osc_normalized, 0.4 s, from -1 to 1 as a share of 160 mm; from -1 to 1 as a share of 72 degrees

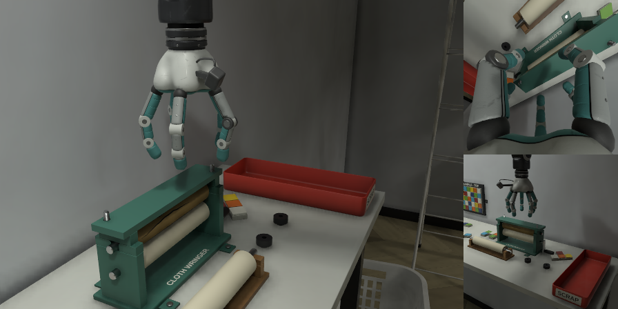R 672 -33 205, 0 0 -100, 100 -3 0, 93, tips 0 -55 150, 56 -18 150, 32 44 150, -32 44 150, -59 -19 150. Camera 327 531 409, 41 -85 -32, -90 -43 0

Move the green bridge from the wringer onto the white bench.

[0.000, 0.000, 0.000, 0.000, 0.000, 0.000, -1.00, 0.000, -0.123, -0.025, 0.171, -0.056, -0.082, 0.066, 0.096, -0.019, -0.067, 0.096, -0.020, -0.157, -0.051, -0.083]
